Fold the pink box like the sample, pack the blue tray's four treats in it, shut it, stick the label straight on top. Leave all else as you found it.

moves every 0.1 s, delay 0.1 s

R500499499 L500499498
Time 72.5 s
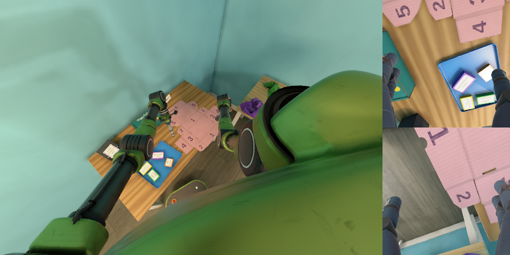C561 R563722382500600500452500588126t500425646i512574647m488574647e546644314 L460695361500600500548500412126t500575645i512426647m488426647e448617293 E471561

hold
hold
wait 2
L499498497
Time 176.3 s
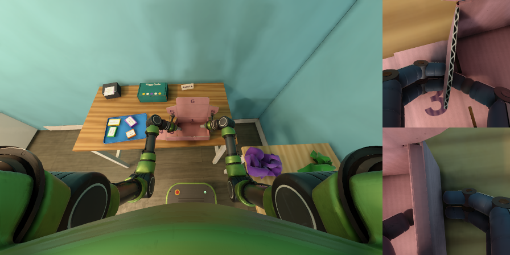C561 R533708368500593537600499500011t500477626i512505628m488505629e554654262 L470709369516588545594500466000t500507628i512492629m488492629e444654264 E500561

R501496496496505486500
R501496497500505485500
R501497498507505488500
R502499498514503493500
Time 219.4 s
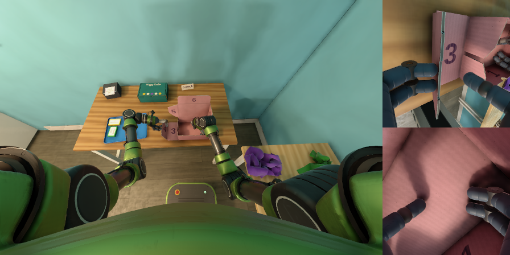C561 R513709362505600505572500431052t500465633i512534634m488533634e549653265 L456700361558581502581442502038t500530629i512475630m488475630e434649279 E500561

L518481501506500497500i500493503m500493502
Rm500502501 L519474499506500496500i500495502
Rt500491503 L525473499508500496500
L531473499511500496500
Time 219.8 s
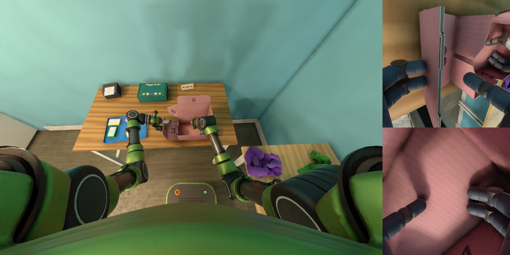C561 R513709362505600505572500431052t500465633i512534634m488534634e549653265 L462693361561579507580439498046t500530629i512467633m488468632e437651275 E500561

Rm500503501 L537475499514500499500i500501499
L542478499515500502500i500502498m500502499
L545482500515499506500i500503498m500503499
Rt500491503 L542487500513497509500t500499500i500499500m500501500
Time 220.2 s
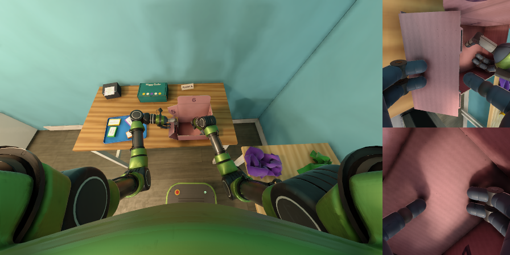C561 R513710362505600505572500431052t500465633i512534634m488534634e549653265 L473686361559578519581442489045t500530629i512469631m488468631e441653268 E500561

L516490501505494509500t500497499i500501500m500502500
L485491502496490507500t500502500m500500501
Rt500491504 L462492502490485504500i500501499
Rm500504502 L454492501488482502500i500500499m500499500
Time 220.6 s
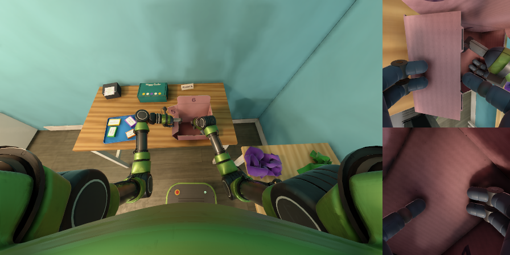C561 R513710362505600505572500431052t500464633i512534634m488534633e549653265 L473682361550583525586449496044t500531629i512469631m488469631e442654264 E500561

L457493498490480499500m500499500
L461494495492478497500t500502500i500498500m500499500
L465496493494477495500m500499500
L467497493495477495500t500502502i500498502m500498502
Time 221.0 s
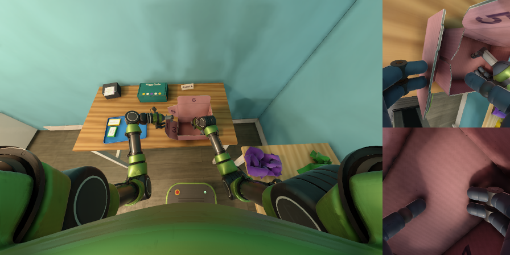C561 R513710361505600505572500431052t500465633i512534634m488534634e549653264 L461681360546585526584448518047t500533629i512469631m488468631e441654261 E500561

Rm500504502 L469499493494477495500
L470501493493477496500t500502503i500498503m500498503
Rt500490504 L471504493491478498500i500498502
L472506494489479499500t500502502i500498502m500499502
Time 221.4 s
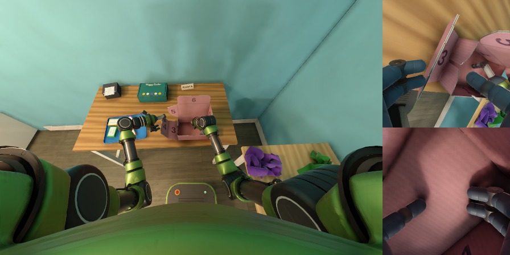C561 R513710362505600505572500431052t500465633i512534634m488534634e549653265 L450680358543584532572447544052t500535632i512466633m488465634e443655253 E500561

L474510495486480500500
Rt500490503 L477516497484483501500t500499500i500501500m500501500
Rm500505501 L483524501481488502500t500498498i500502498m500502498
L490531504479494504500t500497496i500503496m500503496
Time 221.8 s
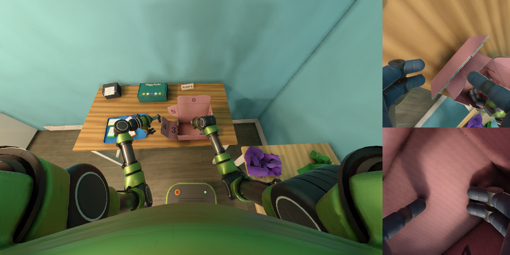C561 R513710362505600505572500431052t500464633i512534634m488534634e549653265 L442685357537589526562456565052t500535633i512466634m488466634e442655252 E500561

L495537507477499504500t500497499i500502499m500502499
L498537508477501504500t500499498i500501498m500501498
L499527507483501503500
Rm500504502 L500515504t500500499
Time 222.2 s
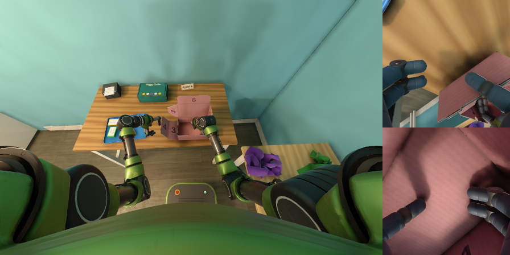C561 R513710361505600505572500431053t500465633i512534634m488535634e549653264 L441696358533594504562475574048t500533630i512468631m488468631e439654262 E500561

hold
Rm500503502 L501502500
hold
hold
hold
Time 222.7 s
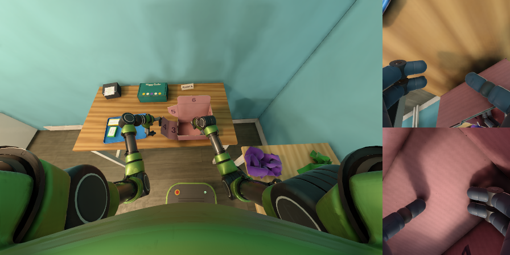C561 R513710362505600505572500431053t500464632i512534634m488535634e549653265 L441697358532595501563478575048t500533630i512468631m488468631e439654263 E500561

Rm500503502
Rt500490504 L504503501496499499500
L510506501489497498500t500501500
L516510500482495496500t500501501i500499501m500499501
L519512500478494495500
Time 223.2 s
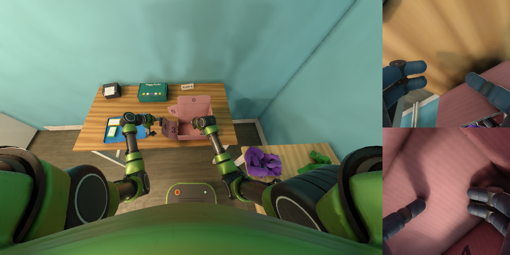C561 R513710362505600505572500431053t500464633i512534634m488535634e549653265 L443699358535594493560483578049t500534630i512468631m488468631e439653266 E500561

L520510500483493495500
L520505500494493494500
Rm500502502 L519500500506493494500
L517496500515494494500
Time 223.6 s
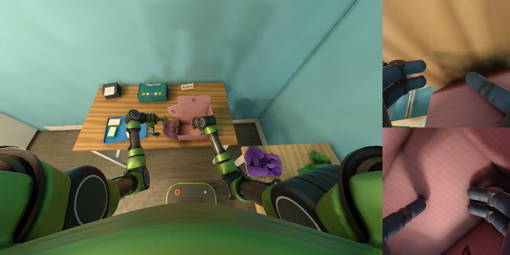C561 R513709361505600505572500431053t500465633i512534634m488535634e549653264 L449701357541590486553489584050t500534630i512467631m488467632e439653268 E500561

L516494500521495495500t500500501i500500501
L514493501524495495500
L515493501524493496500t500501502i500499501m500499501
L516493501524491497500i500499501
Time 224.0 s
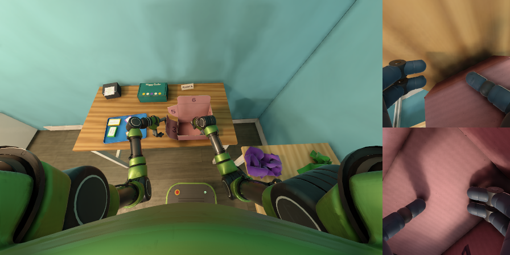C561 R513709362505600505572500431053t500464633i512534634m488535634e549653265 L454699358546588509547466581050t500534632i512467632m488467632e442655256 E500561

L518492500523490498500t500503503i500498502m500498502
L520492500523489499500i500499502m500499502
Rm500502501 L523492501523488501500t500504503i500499502m500499502
L528493501522487503500
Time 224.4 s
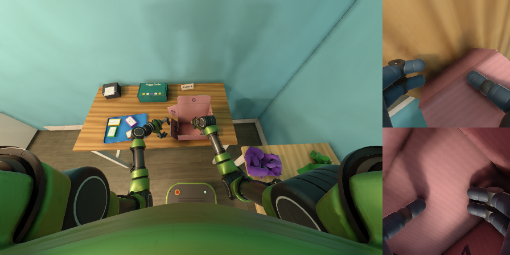C561 R513709362505600505572500431053t500464633i512534634m488535634e549653265 L460696359545582537538446575054t500536634i512465634m488465634e446655242 E500561

L533493501518490504500t500504504i500498503m500498503
L537493501512497506500
L535494501506506507500t500504504i500498503m500498503
Rt500491503 L528496503502514509500t500503503
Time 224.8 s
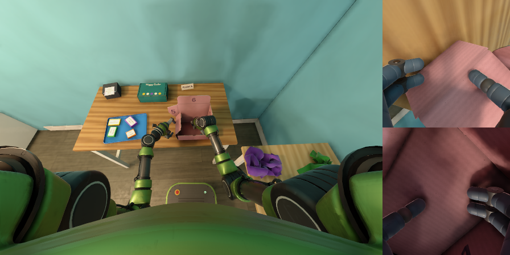C561 R513709362505600505572500431053t500464633i512534634m488535634e549653265 L471693360538577552537436568060t500540638i512463637m488463637e444654234 E500561

Rm500502501 L521498504499519510500i500499502m500499502
L516501505498521512500
L512503506498520515500
L510505507498519518500t500499500
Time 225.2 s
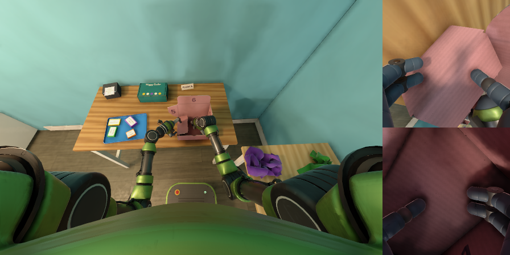C561 R513710362505600505572500431053t500464633i512534634m488535634e549653265 L477693361538582544558442558064t500543640i512462639m488462639e444655240 E500561

L508507508498517519500t500497501i500501500m500501500
L507509510499516520500t500492499i500504499m500504499
L505509509500513518500t500491499i500506499m500506499
Rm500501501 Lt500495499i500503499m500503499
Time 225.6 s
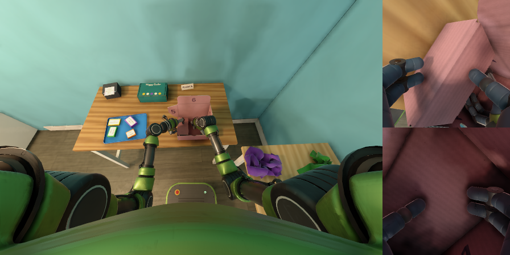C561 R513710362505600505572500431053t500464633i512534634m488535634e549653265 L479695363527589537577457546055t500537639i512464639m488465638e444655248 E500561

Lt500498499
Li500500499m500501499
hold
Rt500492503
Lt500499499
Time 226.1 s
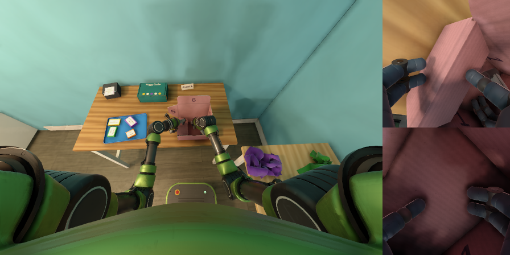C561 R513710362505600505572500431053t500464633i512534634m488535634e549653265 L479696363524590537581461543052t500535638i512466638m488466637e444655250 E500561

L501503503501502504500
L501507506502505510500i500501499
L501510509504508516500m500501499
L501512511505511520500
L501511512506512520500
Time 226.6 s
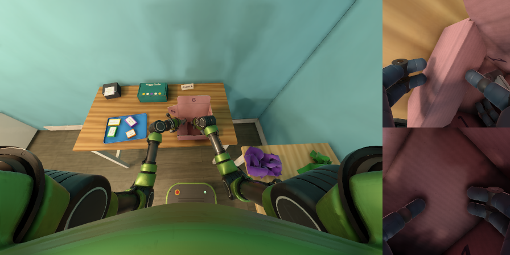C561 R513710362505600505572500431053t500464633i512534634m488534634e549653265 L479698365516591538587469538050t500534637i512467637m488467637e445655252 E500561

L501510512507513520500t500500499m500500499
L500509511508513519500
L499509510509513519500i500500499
Rt500493503 L499509509510513518500t500499500
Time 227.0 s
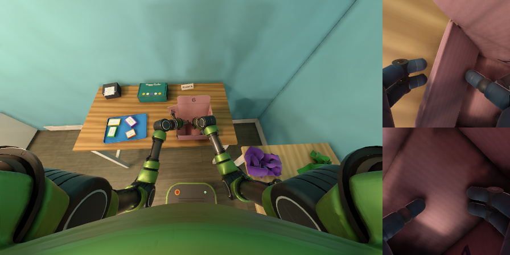C561 R513710362505600505572500431053t500464633i512534634m488534634e549653265 L479700368502590544596487523050t500535636i512467637m488467636e446655255 E500561

L499508509511513518500t500499500m500500499
L498507509511513516500t500499499i500500499
L497507508510513515500m500501499
L497508506508510508500t500499499i500501499
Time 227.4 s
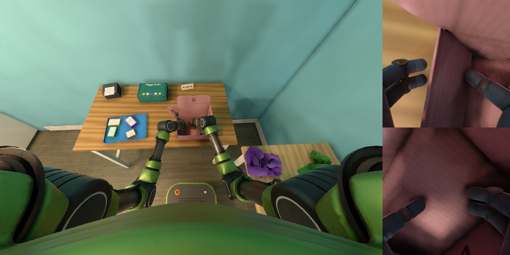C561 R513710362505600505572500431053t500464633i512534634m488535634e549653265 L478702371493583555600503508050t500534636i512467635m488468635e446655255 E500561

L496509504506506498500m500501499
L496508503504502492500t500499499i500501499
hold
Lt500499499
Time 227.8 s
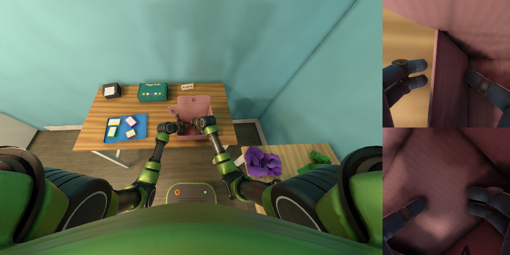C561 R513710362505600505572500431053t500464633i512534634m488535634e549653265 L477705373497579561600503502048t500534635i512468634m488469634e445655254 E500561

L499502501i500500499m500500499
hold
Li500500499
Rt500494503 Lt500498499m500500499
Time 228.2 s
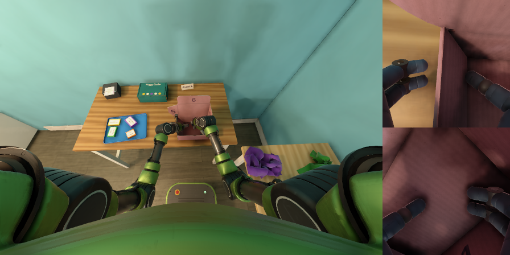C561 R513710362505600505572500431053t500464633i512534634m488535634e549653265 L477705373498579561600501502048t500533634i512469633m488469633e445655254 E500561

hold
Lt500498499i500501499m500501499
Lt500497499m500502499
Lt500496498i500502499
Lt500496498i500502499m500502499
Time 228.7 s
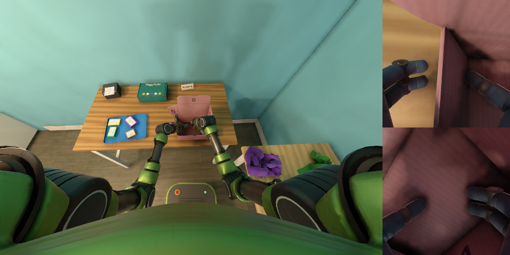C561 R513710362505600505572500431053t500464633i512534634m488535634e549653265 L477705373498579561600501502046t500533633i512470632m488470632e445655254 E500561

Lt500494496i500503497m500503497
Lt500493494i500505497m500505497
hold
Lt500491496i500507499m500507499
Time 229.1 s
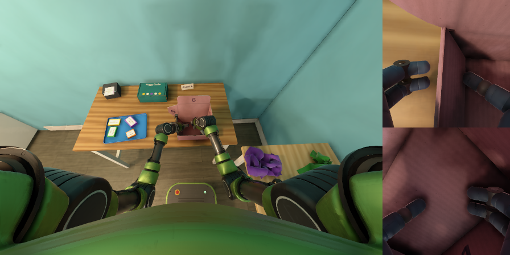C561 R513710362505600505572500431053t500464633i512534634m488535634e549653265 L477705373498579561600501502037t500528629i512474630m488474629e445655254 E500561

Lt500492497i500506499m500506499
Lt500492497i500506499m500506499
Rm500500501 Lt500491497i500505499m500505499
Lt500491497i500505499m500505499
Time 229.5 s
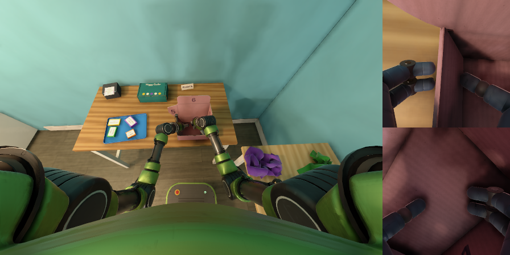C561 R513710361505600505572500431053t500464633i512534634m488535634e549653265 L477705373498579561600501502027t500524627i512480629m488480628e445655254 E500561

Lt500490496i500505499m500505499
Lt500490496i500505499m500505499
L497501500t500490496i500505499m500505499
L496502500t500489496i500505499m500505499
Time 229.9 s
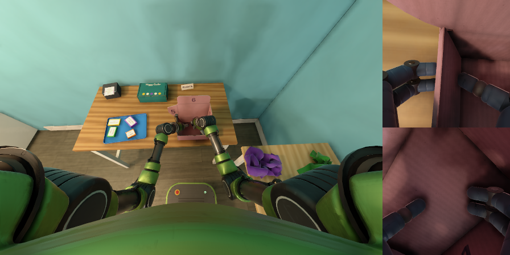C561 R513710361505600505572500431053t500464633i512534634m488535634e549653265 L477705373498579561600501502021t500521627i512483628m488483628e445655254 E500561

Lt500489495i500506498m500506498
Lt500488494i500506498m500506498
Lt500487494i500506498m500506498
L497502500500500499500t500486493i500506498m500506498
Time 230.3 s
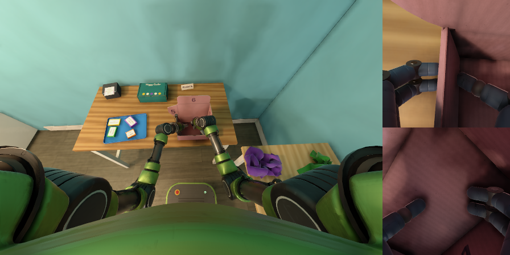C561 R513710362505600505572500431053t500464633i512534634m488535634e549653265 L477706373498579561600501502017t500520628i512485628m488486628e445655254 E500561

Li500507498m500507498
Rm500500502 L498501500t500486493
Lt500486492i500508497m500508497
Lt500485492i500508497
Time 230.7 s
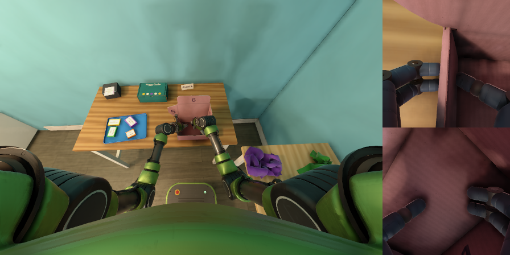C561 R513710362505600505572500431053t500464633i512534634m488535634e549653265 L476706373498579562600501502014t500518628i512487628m488487628e445655254 E500561

Lm500508497
Li500508497
Rt500495503
hold
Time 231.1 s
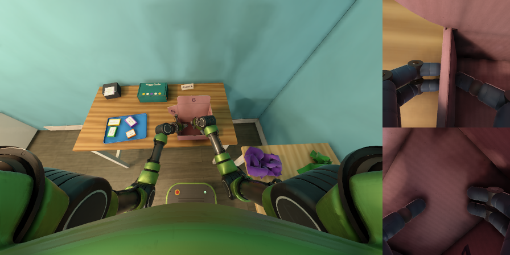C561 R513709362505600505572499431053t500464633i512534634m488535634e549653265 L476706373498579562600501502013t500517628i512487628m488487628e445655254 E500561

Rm500500501 L498501500500500501500
L497502500500498502500
L496503500500497503500
Rm500499501 L495505501500497503500
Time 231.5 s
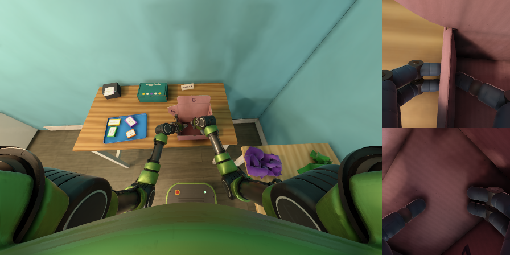C561 R513709362505600505572499431053t500464633i512534634m488535634e549653265 L476706373496579562600502503012t500517628i512488628m488488628e445655254 E500561

L495507501
L496509502
L497510502500499501500t500487492m500506498
Lt500486492i500507498m500507498
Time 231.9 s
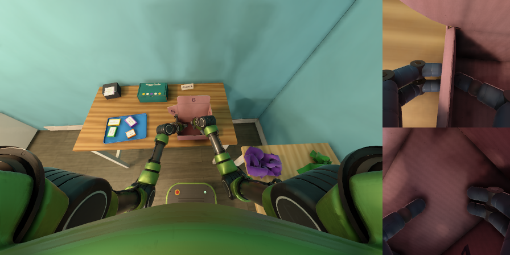C561 R513710362505600505572500431053t500464633i512534634m488534634e549653265 L475706373493579561600505505008t500515627i512489627m488490627e445655254 E500561

Rm500500501
hold
Rt500496503 Li500507498m500507498
hold
